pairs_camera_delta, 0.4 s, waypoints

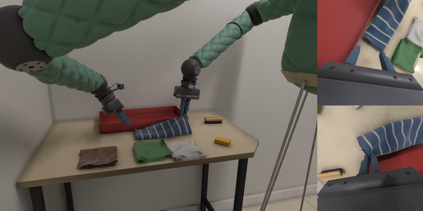R 117 34 1045, -13 96 25, -97 -7 -24, 7. L -149 71 993, 51 76 40, 50 12 -86, 57. Base. Camera 417, 0 -96 -28

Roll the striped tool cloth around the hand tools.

R: position x=+2 y=-3 z=-14 rotation rx=+0.0 ry=+0.0 rz=-0.1 grip=+1 | L: position x=-5 y=+6 z=+0 rotation rx=+7.5 ry=+14.2 rz=+0.0 grip=+3 | base forward=+0 left=+0 turn_left=+0.0
